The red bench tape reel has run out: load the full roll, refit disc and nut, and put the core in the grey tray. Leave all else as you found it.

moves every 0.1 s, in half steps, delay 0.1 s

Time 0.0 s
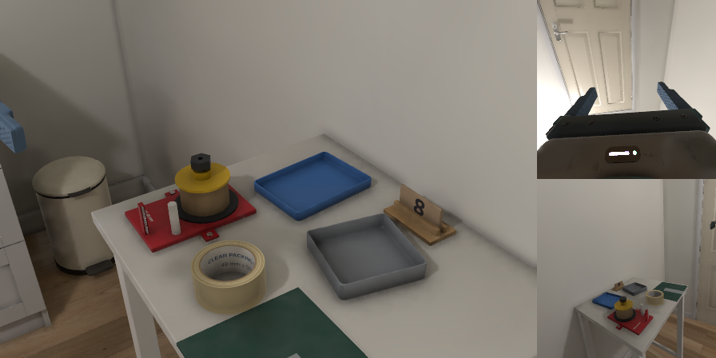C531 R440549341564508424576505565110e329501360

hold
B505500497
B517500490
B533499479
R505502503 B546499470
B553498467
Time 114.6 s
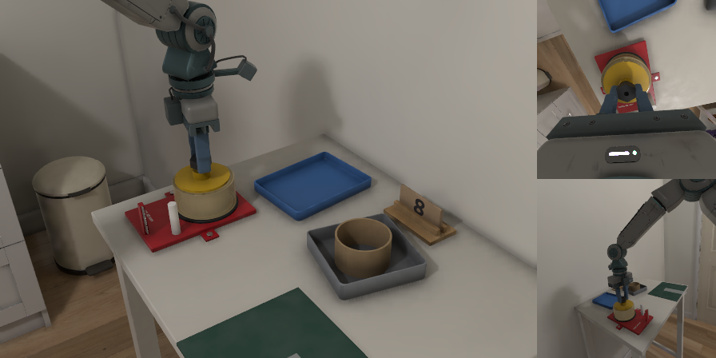C531 R470625468500600500503500400030e420517415

R498500500498612500500
R498500500498610500500
R498500500496610499500
R498500500496612499500
R498500500498612502500
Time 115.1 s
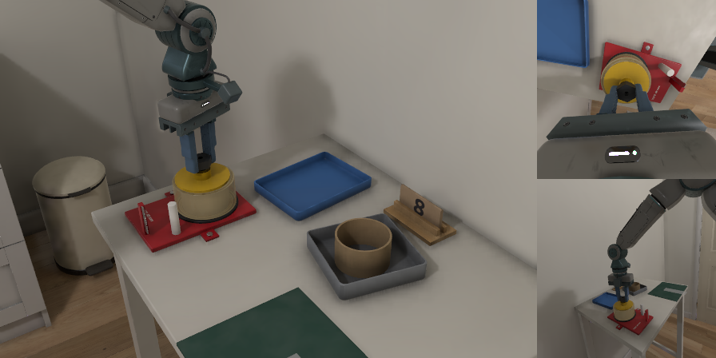C531 R470625468500600501415501447030e414516421

R498500500498610502500
R498500500498604502500
R498500500498594502500
R498500500498568502500
R498500500498532502500
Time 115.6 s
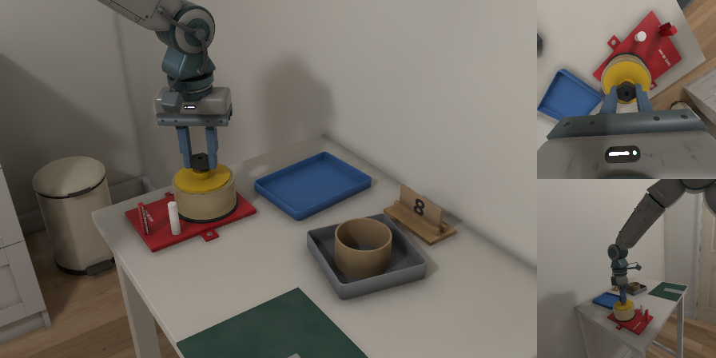C531 R470625468501600501404501528030e409517426

hold
hold
R498500500498500502518
hold
R500500500
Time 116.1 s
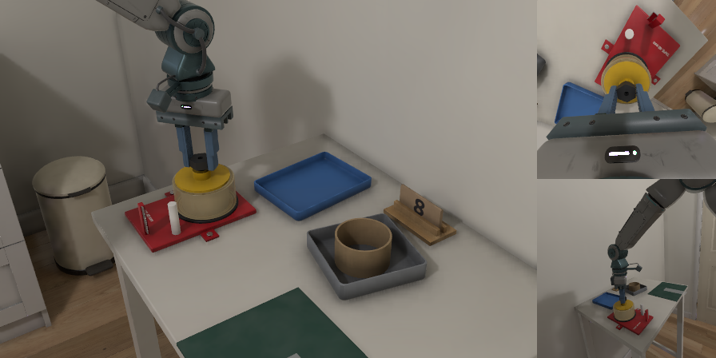C531 R470625468501600500407501536048e408517426

hold
R500500498500494502500
R500500500500464502500
R502500500500430500500
R502500500502408500500
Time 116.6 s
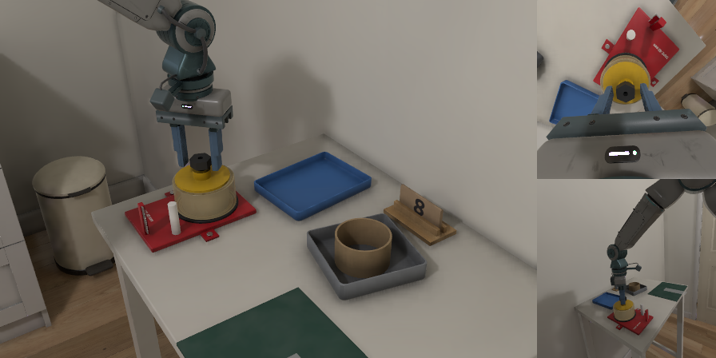C531 R470625468500600499402500518048e410517425

R500500498502396500500e526494473
R500500498500390500500
R500498500500388500500
R500500502500390500500
R500500500502390502500
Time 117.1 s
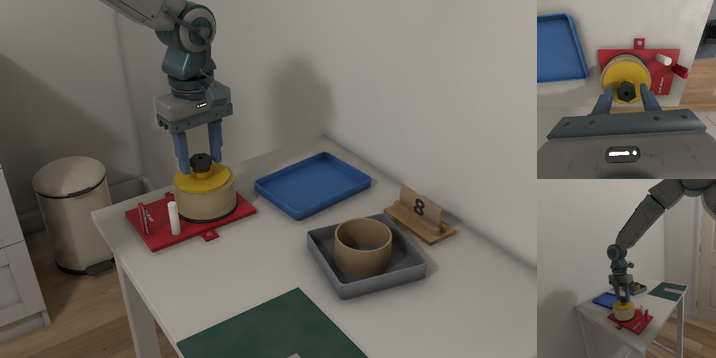C531 R470625468500600500432500427048e416516419

R500500498502388502500
R500500498500388500500
R498500500500390500500
R500500500500390500500
R502500500500390500500
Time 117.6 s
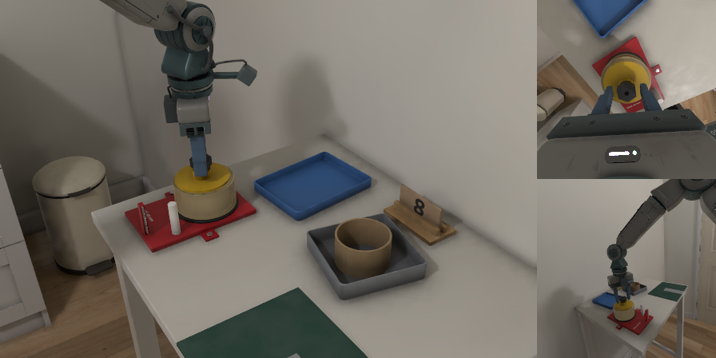C531 R470625468500600500529500404048e421517413

R500500500500390502500
R500500500500388502500
R500500500502388500500
R500500500502390500500e528508473
R500500500500390500500
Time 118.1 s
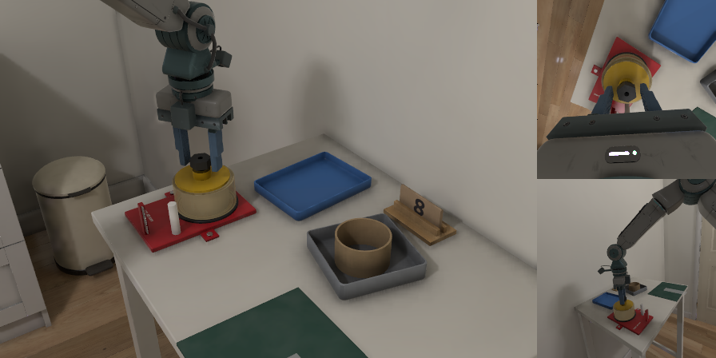C531 R470625468500600500597500477048e428518407

R502500498500390500500
R500500500500388500500
R498500500500388502500
R500500500500390502500
R502500500500390500500
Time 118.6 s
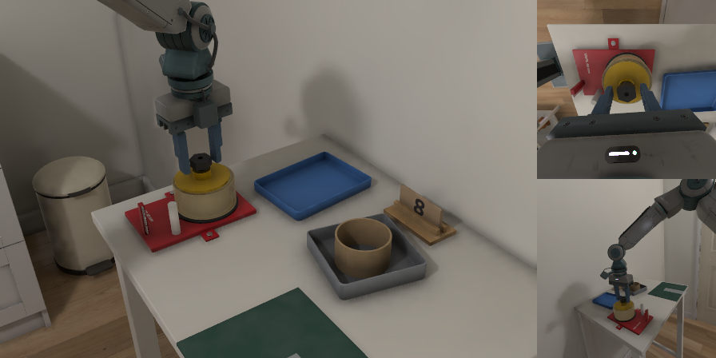C531 R470625468500600500568500573048e435521401

R500500500500392500500
R500500500502400500500
R500500498502416500500
R500500498500450500500
hold
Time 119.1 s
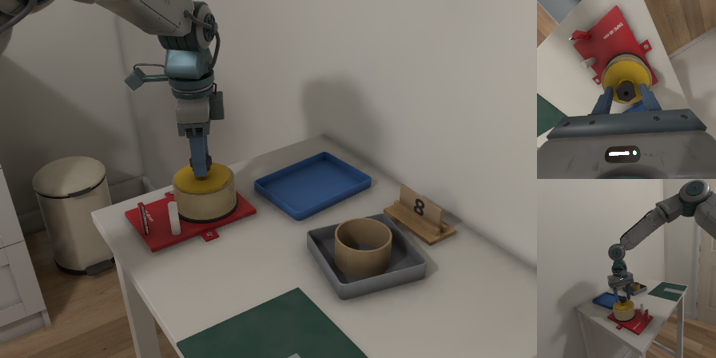C531 R470625468500600500487500599048e441524397

hold
hold
R500500500500500500475
hold
hold
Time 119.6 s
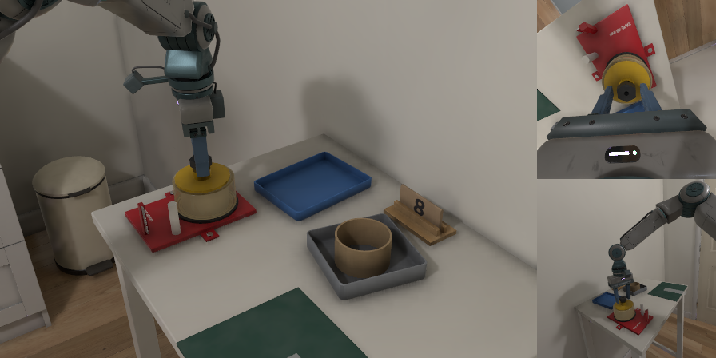C531 R470625468500600500483500599031e441525397

hold
R500500500500508500500
R498500500500542500500
R498500500500580500490e483488513
R498500500500598500500
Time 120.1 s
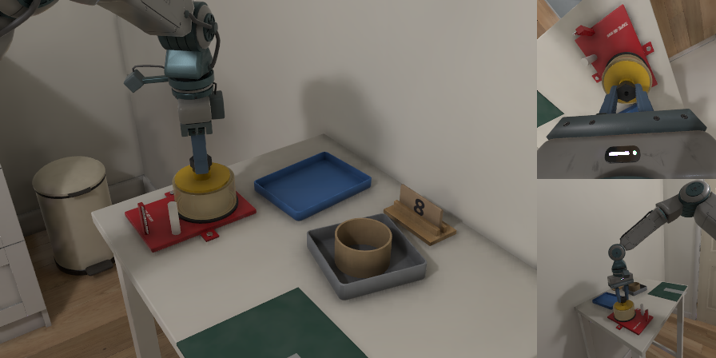C531 R470625468500600500505500600031e439523398

R498500500500600500500
R498500500500600500500
R498500500500600500500
R500498502498600500500
R500498502498600500500
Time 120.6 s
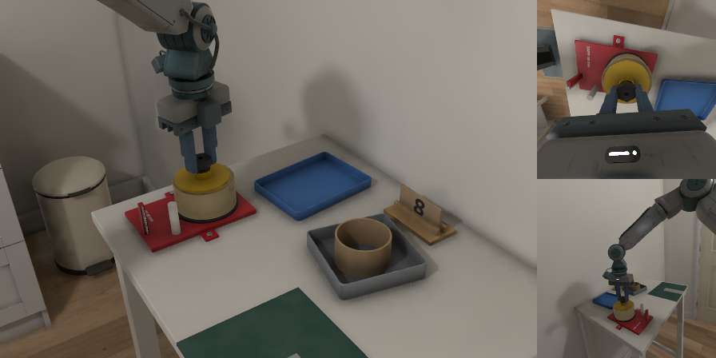C531 R470625468500600500589500546031e432520404

R500498502498600500500
R500498502498600500500
R500498502498602500500
R500498502498602500500
R500498502498600500500
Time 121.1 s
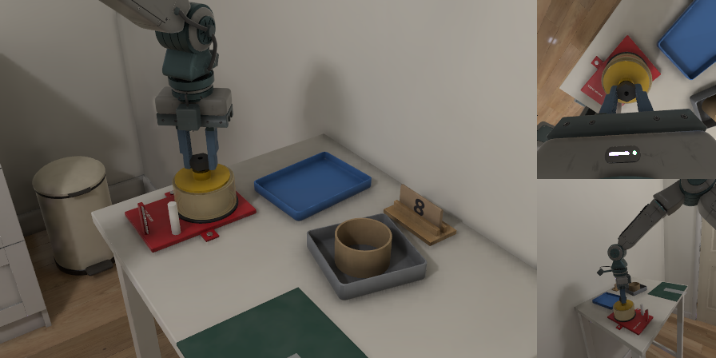C531 R470625468500600500589500455030e425517410

R500498502498600500500
R500498502498600500500
R500498500498600500500
R500498500498600500500
R500498500498598500500
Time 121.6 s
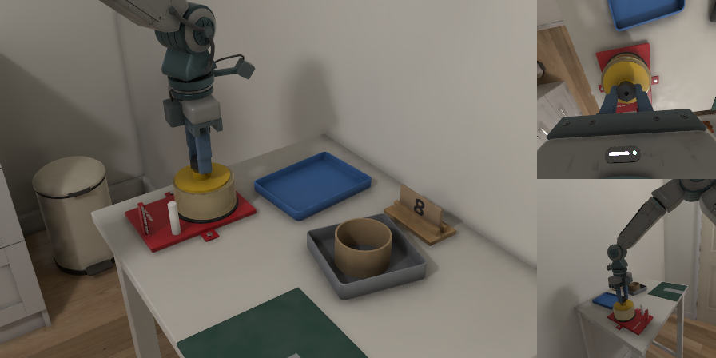C531 R470625468500600500525500403030e420516415

R500498500498592500500e487500514
R500498500498586500500
R500498500498574500500
R500498500498564500500
R500498500498554500500
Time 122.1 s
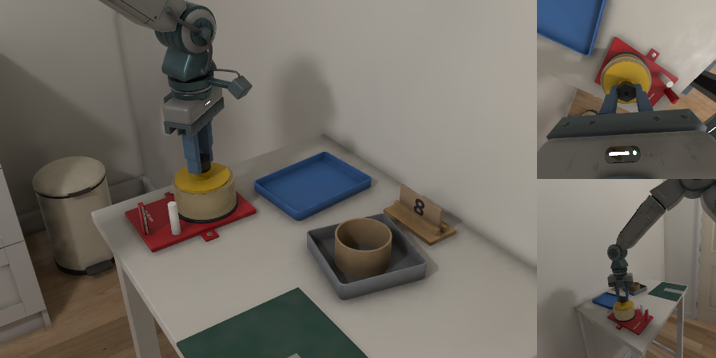C531 R470625468500600501449501414030e416516418

R500498500498544500500
R500498500498536502500
R500498500498530502500
R500498500498526500500
R500498500498520500500
